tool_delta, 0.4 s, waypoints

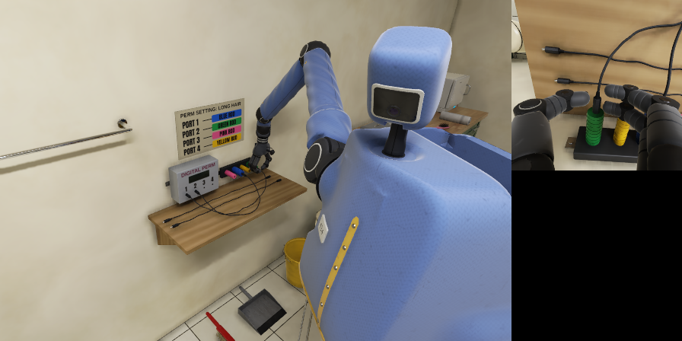R 51 815 1609, -3 100 4, -71 0 -71, 21, tips 0 -22 158, 15 21 160, -15 21 160. Base. Camera 1778, 2 45 89, 100 -3 0

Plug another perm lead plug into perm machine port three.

R515521462502497494501t500500501i500500500m500501500 B500500500
